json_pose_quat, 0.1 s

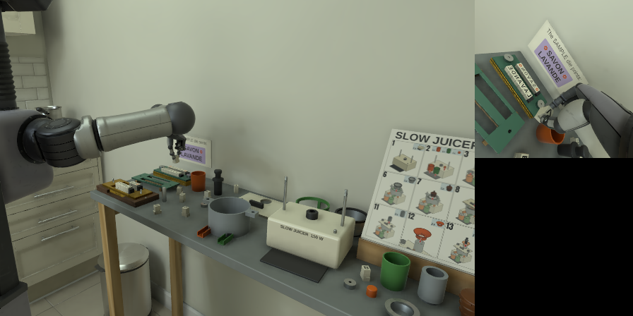R 583 -169 972, 0 0 -100, 98 -19 0, 6, tips 13 26 104, 13 51 105, 6 38 52, -8 36 47. Base. Camera -530 -791 1331, 91 30 -28, 32 -95 2
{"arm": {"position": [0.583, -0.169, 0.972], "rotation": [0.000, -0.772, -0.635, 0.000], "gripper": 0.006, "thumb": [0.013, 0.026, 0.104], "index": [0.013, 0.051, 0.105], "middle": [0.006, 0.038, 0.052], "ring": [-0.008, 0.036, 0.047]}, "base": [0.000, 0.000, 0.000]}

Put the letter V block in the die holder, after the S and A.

{"arm": {"position": [0.581, -0.168, 0.971], "rotation": [-0.002, -0.756, -0.655, -0.003], "gripper": 0.000, "thumb": [0.014, 0.040, 0.099], "index": [0.015, 0.038, 0.100], "middle": [0.006, 0.038, 0.053], "ring": [-0.008, 0.036, 0.048]}}
